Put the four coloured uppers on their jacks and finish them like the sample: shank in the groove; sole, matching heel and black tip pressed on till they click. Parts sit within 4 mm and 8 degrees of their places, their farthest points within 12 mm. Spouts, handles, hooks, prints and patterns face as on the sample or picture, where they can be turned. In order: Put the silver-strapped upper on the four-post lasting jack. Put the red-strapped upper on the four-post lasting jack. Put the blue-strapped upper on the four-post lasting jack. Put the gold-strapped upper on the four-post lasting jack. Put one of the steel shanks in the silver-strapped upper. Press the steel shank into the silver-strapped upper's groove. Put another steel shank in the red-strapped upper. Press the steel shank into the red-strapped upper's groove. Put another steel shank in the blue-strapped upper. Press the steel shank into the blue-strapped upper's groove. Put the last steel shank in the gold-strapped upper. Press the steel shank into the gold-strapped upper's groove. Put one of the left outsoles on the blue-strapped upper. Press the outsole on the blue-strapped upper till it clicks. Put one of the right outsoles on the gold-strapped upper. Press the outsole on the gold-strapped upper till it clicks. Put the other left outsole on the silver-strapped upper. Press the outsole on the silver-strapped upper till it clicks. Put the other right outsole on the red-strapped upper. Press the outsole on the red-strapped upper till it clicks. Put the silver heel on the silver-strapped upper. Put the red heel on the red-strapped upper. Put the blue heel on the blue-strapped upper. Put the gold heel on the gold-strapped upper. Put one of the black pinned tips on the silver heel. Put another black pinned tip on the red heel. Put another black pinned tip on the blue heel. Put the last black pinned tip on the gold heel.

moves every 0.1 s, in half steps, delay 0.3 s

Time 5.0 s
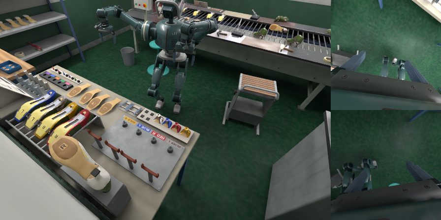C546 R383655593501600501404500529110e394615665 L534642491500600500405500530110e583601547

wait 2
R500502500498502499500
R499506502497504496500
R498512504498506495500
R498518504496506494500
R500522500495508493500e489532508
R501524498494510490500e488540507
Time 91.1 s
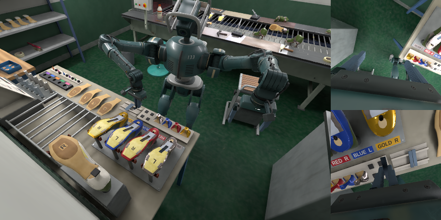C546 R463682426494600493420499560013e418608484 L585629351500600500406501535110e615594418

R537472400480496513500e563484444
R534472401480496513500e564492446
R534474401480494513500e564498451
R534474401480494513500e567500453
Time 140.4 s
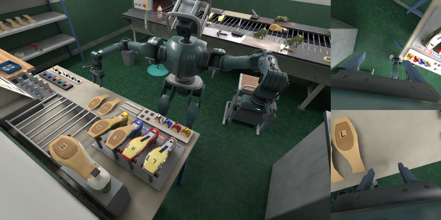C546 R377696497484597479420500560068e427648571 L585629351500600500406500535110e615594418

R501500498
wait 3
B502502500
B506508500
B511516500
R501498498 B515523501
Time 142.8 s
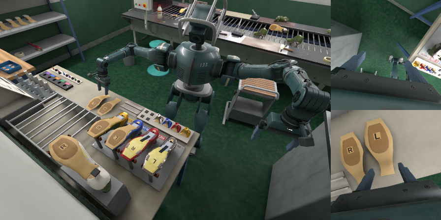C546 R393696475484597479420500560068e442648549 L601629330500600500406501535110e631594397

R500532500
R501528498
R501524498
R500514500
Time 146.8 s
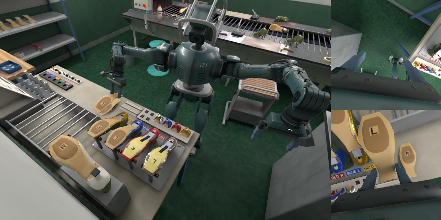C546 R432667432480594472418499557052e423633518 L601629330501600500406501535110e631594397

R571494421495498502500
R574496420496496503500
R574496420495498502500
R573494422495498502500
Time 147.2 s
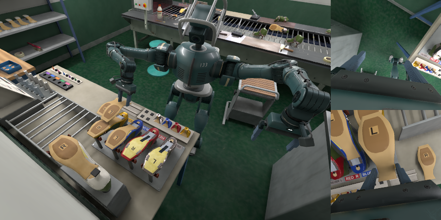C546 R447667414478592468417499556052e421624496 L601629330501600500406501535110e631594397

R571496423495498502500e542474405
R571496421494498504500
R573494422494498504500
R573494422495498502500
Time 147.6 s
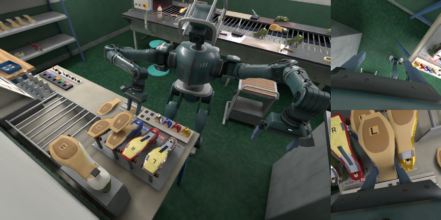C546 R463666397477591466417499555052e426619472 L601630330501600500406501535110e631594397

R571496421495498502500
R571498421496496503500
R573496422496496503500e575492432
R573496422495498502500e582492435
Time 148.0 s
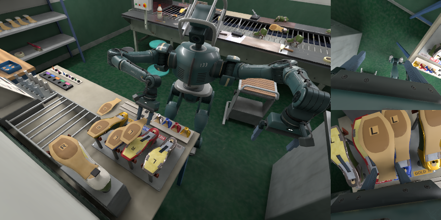C546 R479665379475589462416499554052e438615452 L601629330501600500406501535110e631594397

R571500423494498504500
R563510428
R541528451496498503500
R518542477
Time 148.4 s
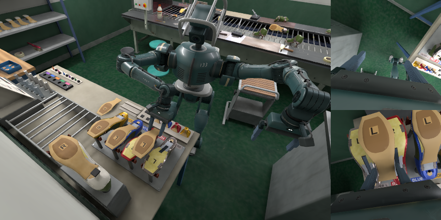C546 R495664362474587459415499553052e454614436 L601629330501600500406501535110e631594397

R503532495
hold
hold
hold
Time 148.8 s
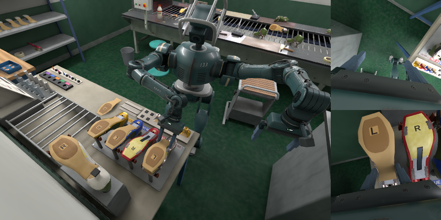C546 R505670351472586457414498552052e466618428 L601630330500600500406501535110e631594397

R496516498497500501500
R496530498
R496530498497500501500
R498522499
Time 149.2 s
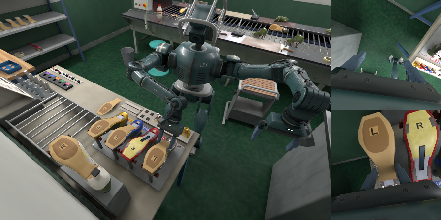C546 R505671351472586457414499552052e466619428 L601629330500600500406500535110e631594397

R500512500
hold
hold
R500502500500500500510
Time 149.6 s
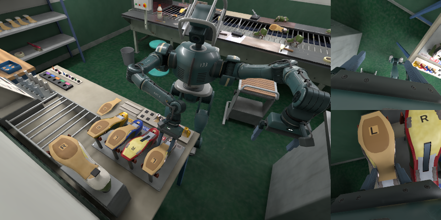C546 R504677351472585455414499551052e465622428 L601629330500600500406500535110e631594397

R500502500500500500507
hold
hold
hold
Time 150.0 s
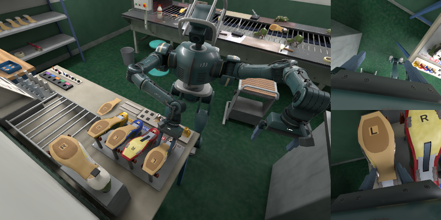C546 R504677351472585455414499552061e465622428 L601630330500600500406500535110e631594397

hold
R502490505e501484503
R504480511e501480503
R505474509
R503476504
R502484501
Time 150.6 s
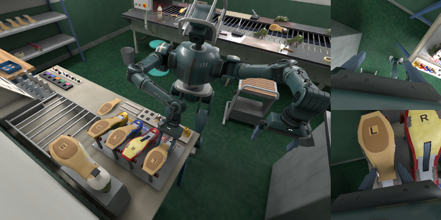C546 R504677351472585455414499552059e465621428 L601630330500600500406500535110e631594397

hold
hold
hold
R493490483506500496466
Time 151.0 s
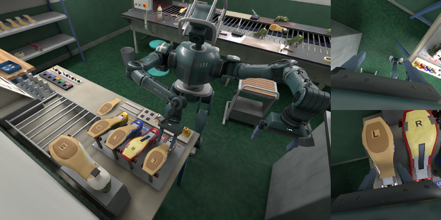C546 R505672353472585455414499552059e465618429 L601629330500600500406500535110e631594397

R483480465512500493500
R475474450519502489500
R472470444521502488500
R474476448519500489500
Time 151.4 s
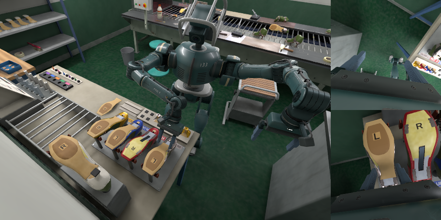C546 R504670350473587458414499552048e466618428 L601629330500600500406501535110e631594397

R479488456516500490500
R485508475
R494524490
R496530498500500500500
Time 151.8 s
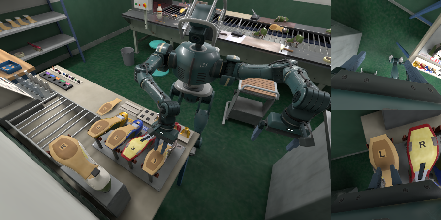C546 R498665339481594471415499552025e476620424 L601629330501600500406501535110e631594397

R498530499
R498532499
R498542499
R498546499
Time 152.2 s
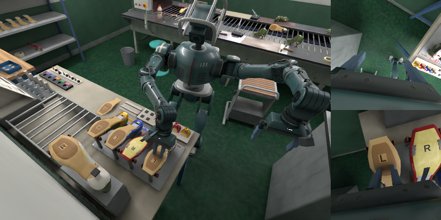C546 R497669337483595474415499552025e482623422 L601629330500600500406501535110e631594397

hold
hold
R498516499503502499540
R496488505503500499540e494484504
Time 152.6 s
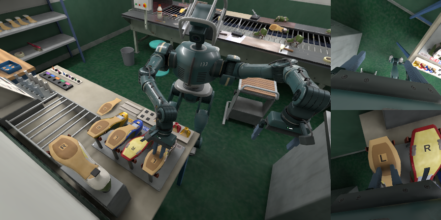C546 R497669337482594472415499552025e481623422 L602629331500600499406500535110e631594397

R483462525500500500539
R467444551
R454470573498500499500
R444504584
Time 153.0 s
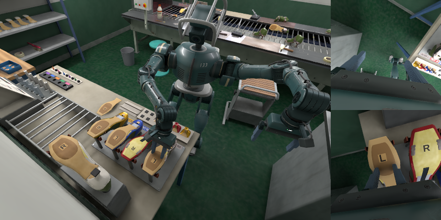C546 R497667338482595473415499552042e480622423 L601630329501600500406500535110e631594397

R439520590503500499500e392500563
R440522593e403502568
R442522592503500499500e415504570
R440524591504500497500
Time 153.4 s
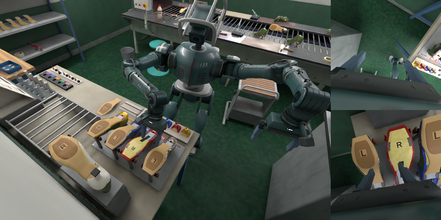C546 R486663354482594472414499552067e460617432 L601629330500600500406500535110e630594397

R439522590
R439522590503500499500
R440522591
R441524589503500499500e448516593
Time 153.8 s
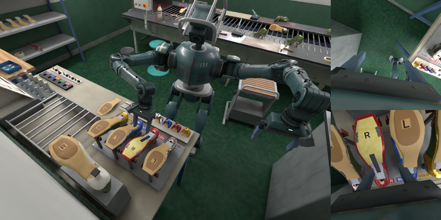C546 R474668374484595474414500552067e440619448 L601630330500600500406500535110e631594397

R440524591504500500500e455516598
R440522591e463520600
R439522588503500499500e472520604
R439522588503500499500
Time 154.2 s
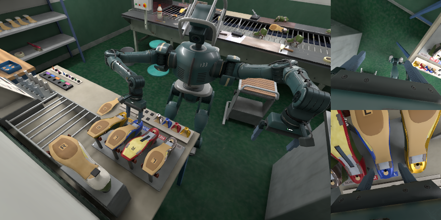C546 R461673394485596475414500551067e427622467 L601629330500600500406500535110e631594397

R441522589503500499500
R441522589
R441524589503500499500
R441522589
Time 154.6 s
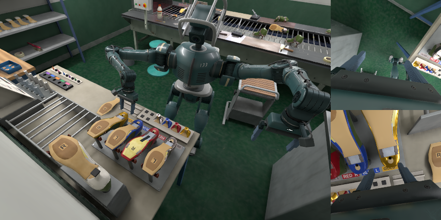C546 R448678414485596476414500551067e421627490 L601630330500600500406500535110e631594397

R440522591504500500500
R440522591
R439522588
R439524588503500499500e549522592
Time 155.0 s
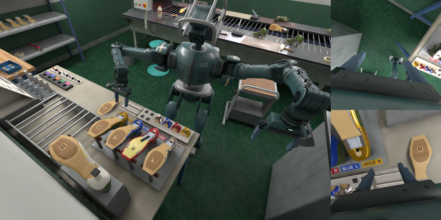C546 R435683433486596477414500551067e422634516 L601629330500600500406500535110e631594397

R442528588e551524578
R448532579
R465544554
R483550525
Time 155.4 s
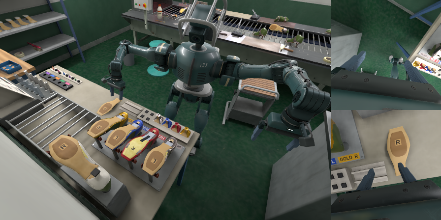C546 R423688453487597479414500551067e432638538 L601629330500600500406500535110e631594397

R495534506
hold
hold
hold
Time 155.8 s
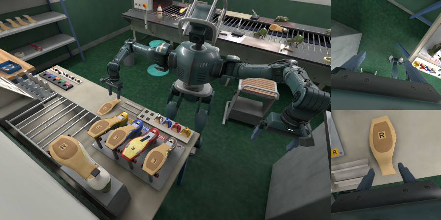C546 R416697463488597479414500550067e439640548 L601630330500600500406500535110e631594397

R501516498
R501532498
R500536500
R500530500
R500526500e497502496
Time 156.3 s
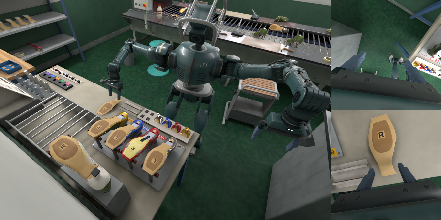C546 R416699463487597479414500551067e439640548 L601629330500600500406500535110e631594397

R500522500e498506495
R500512500
hold
hold
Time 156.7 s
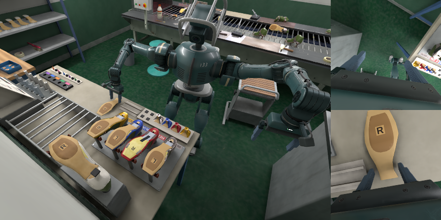C546 R416706463487597479414500551067e439640547 L601630330500600500406500535110e631594397

hold
R500500500500500500474
hold
hold
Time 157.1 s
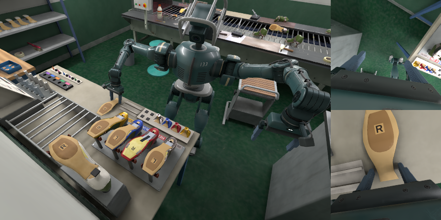C546 R416707463487597479414499551067e439640547 L601630330501600500406501535110e631593397

hold
hold
hold
hold
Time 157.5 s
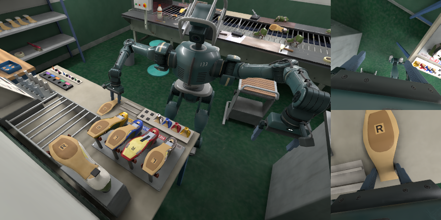C546 R416707463487597479414499551052e439640547 L601629330500600500406500535110e631593397

hold
R500472500
R500442500
R504416497
R506402492e495506496
R515402478499500502500e484508479
R525410461497500501500
